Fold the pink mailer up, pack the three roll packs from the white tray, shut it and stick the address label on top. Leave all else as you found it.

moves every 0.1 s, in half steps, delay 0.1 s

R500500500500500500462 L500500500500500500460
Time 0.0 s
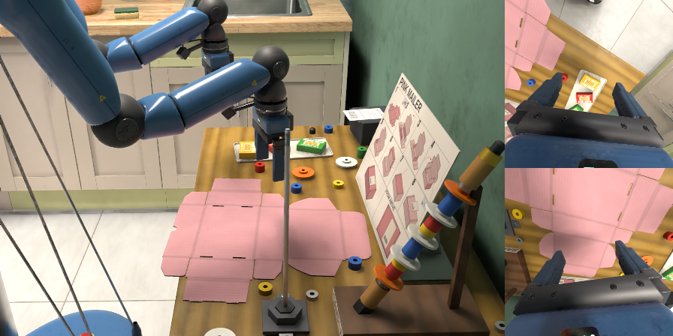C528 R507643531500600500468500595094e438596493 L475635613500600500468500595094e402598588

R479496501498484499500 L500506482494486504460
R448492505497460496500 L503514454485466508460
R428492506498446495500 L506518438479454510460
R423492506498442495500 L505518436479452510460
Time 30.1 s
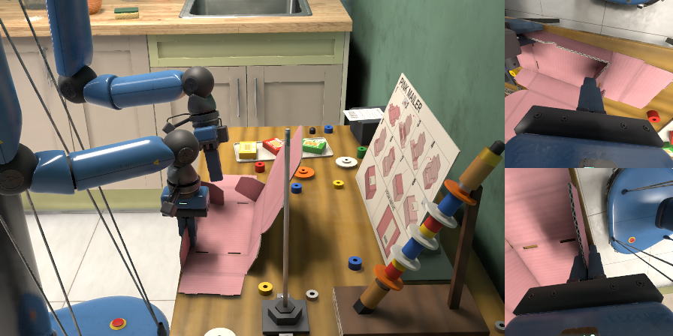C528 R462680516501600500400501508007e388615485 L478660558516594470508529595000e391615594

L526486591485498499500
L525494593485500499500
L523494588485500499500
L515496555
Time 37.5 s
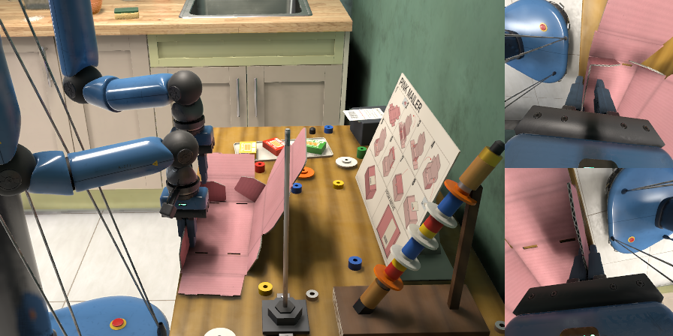C528 R462680515501600501400501508007e388615485 L465664552504600500600496491024e395615594

L500568500501498507500
L498562499501500507500
L500546500
L502532501
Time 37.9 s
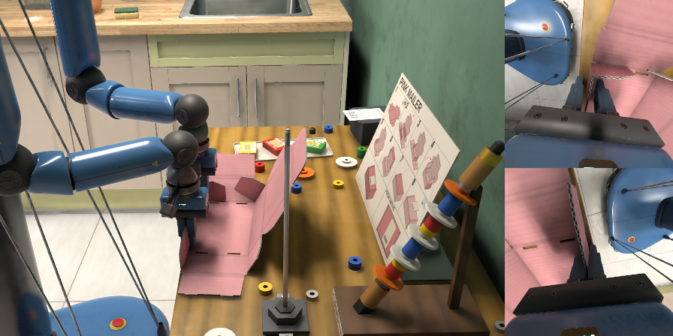C528 R462680515501600501400501508007e387615485 L465677551500600500600500492016e397615593

R497506501 L503524499
R497502501 L503522499
L502514501
hold
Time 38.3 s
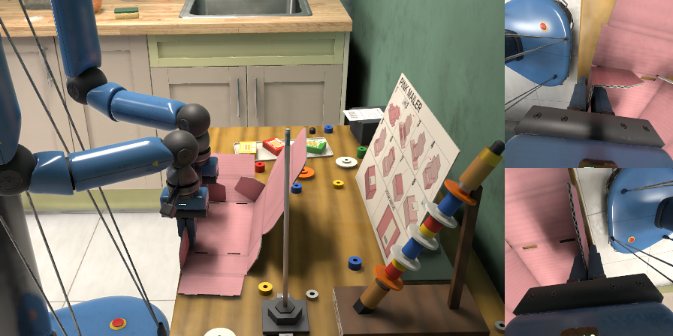C528 R462680515501600501400501508007e387615485 L465681551500600500600500492015e397615593

R499500502499500502517 L501508503500500500485
hold
R499500502
hold
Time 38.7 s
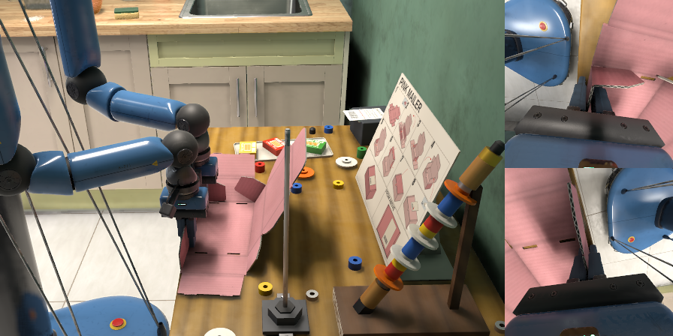C528 R461680515501600501400501508015e387615485 L465681551501600500600499492011e397615593

hold
hold
hold
hold
R501456498
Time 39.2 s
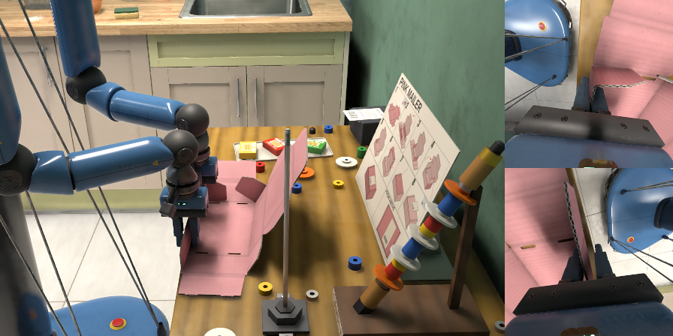C528 R461680516500600501400500508024e388615485 L465681551501600500600499492007e397615593

R502412496500502500476
R499408493500508500500
R495428488502516501500
R491458487506534501500
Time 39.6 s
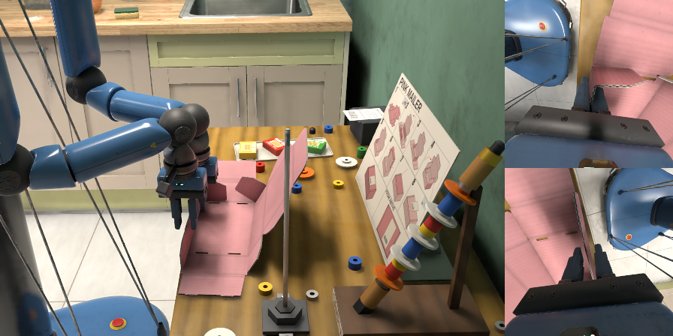C528 R461664514501600501401501512024e387615485 L465681551501600500600499492007e397615593

R491482487511550501500
R488496483511556501500
R487500482511556501500
R487500482512554499500
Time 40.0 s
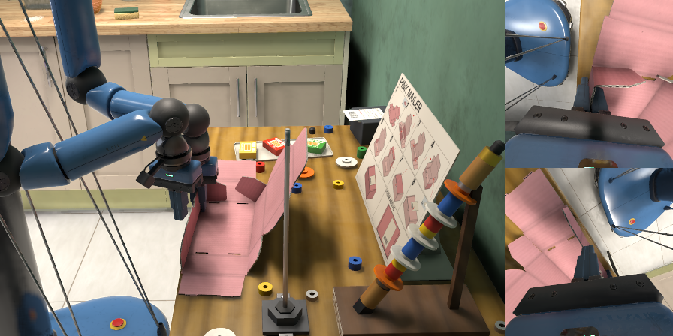C528 R458660511502600508412498547000e381615483 L465681551501600500600499492007e397615593

R489500481512556499500
R488500483511556501500
R490502484511556501500
R492504485512556499500
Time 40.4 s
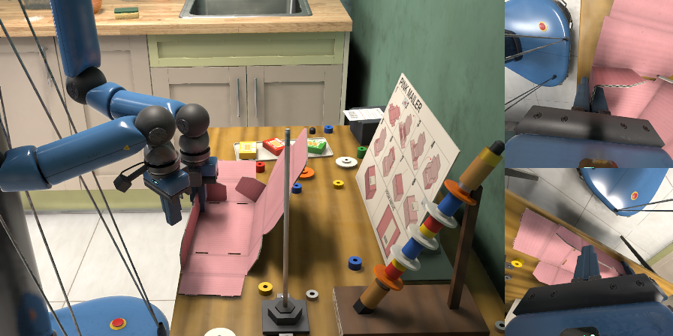C528 R455660507507599515439492579000e373614482 L465681551501600500600499492007e397615593

R492504485512554499500
R493506487511552501500
R495510488511548501500
R490524484511540501500
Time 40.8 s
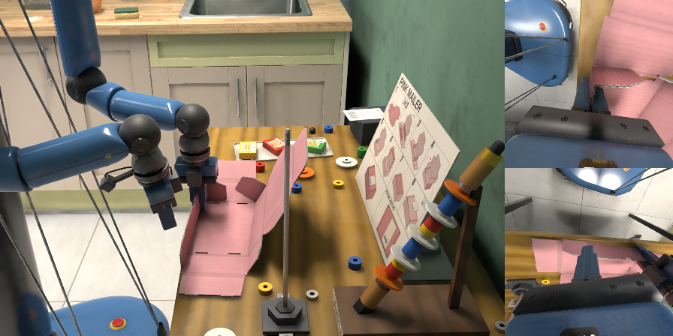C528 R453661504514597519476485596000e366612482 L465681551501600500600499492007e397615593

R487538482511534501500
R490550484513534502500
R495552488512532504500
R498532495506518501500
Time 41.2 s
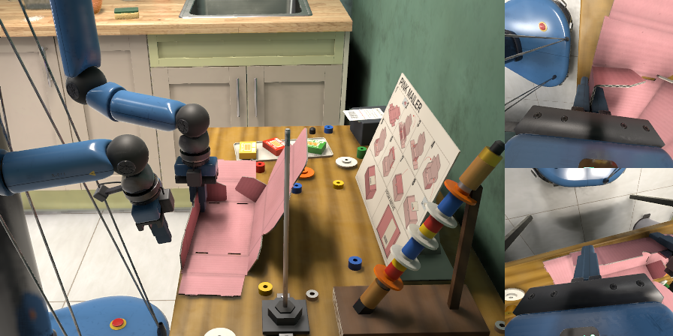C528 R451670500519595524503475597000e361611485 L465681551501600500600499492007e397615593

R500510500
R502500501500500500500
hold
R503500499
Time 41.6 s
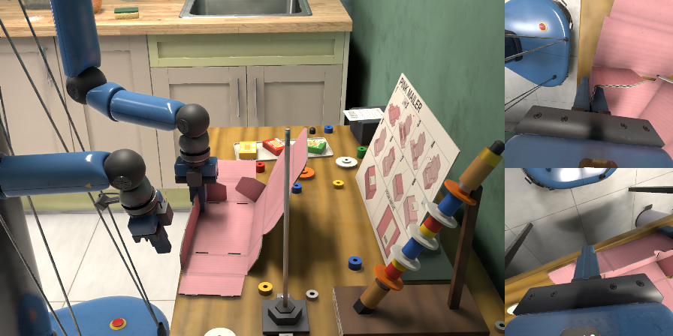C528 R451673500519595524508474596000e360611485 L465681551501600501600500492007e397615593

R520500487
R542500474 L500508500
R556500477
R559500489
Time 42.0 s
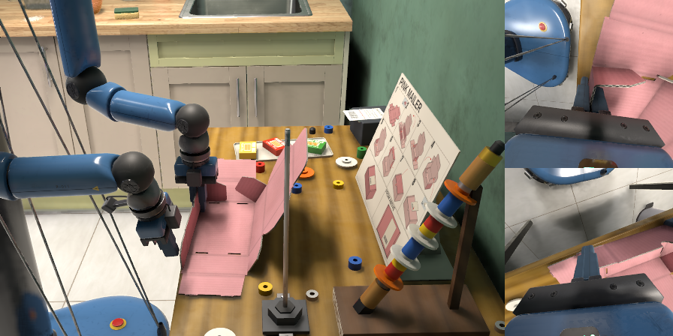C528 R458673496519595525507474596000e368613486 L465681551501600501600499492007e397615593

R558500504
R555500519
R547500535
R538498546
